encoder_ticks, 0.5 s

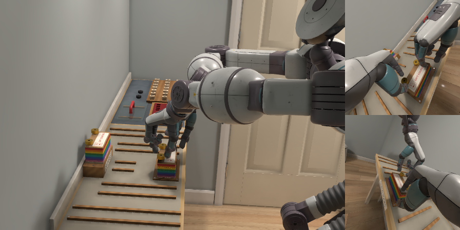R joints 118 38 -87 123 53 -47 43, 643 118 68, 13 25 -96, 55 78 28, 17, tips 22 32 153, 23 84 155, 9 54 93. L joints -17 117 48 119 89 -39 22, 693 232 92, -1 -4 -100, -82 57 -1, 15, tips 22 -33 153, 23 -82 154, 9 -54 92. Torso joints 284. Base. Camera 616 1489 681, 3 -94 -35, -100 -5 4
3393,2479,1057,3449,2648,1518,2537,17,22,32,153,23,84,155,9,54,93,1854,3382,2594,3405,3061,1608,2294,15,22,-33,153,23,-82,154,9,-54,92,284,0,0,2048

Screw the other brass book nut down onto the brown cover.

3394,2475,1053,3444,2653,1513,2534,16,22,32,153,23,82,155,9,54,93,1843,3385,2587,3402,3047,1622,2300,14,22,-33,153,23,-83,155,9,-54,93,283,0,0,2048
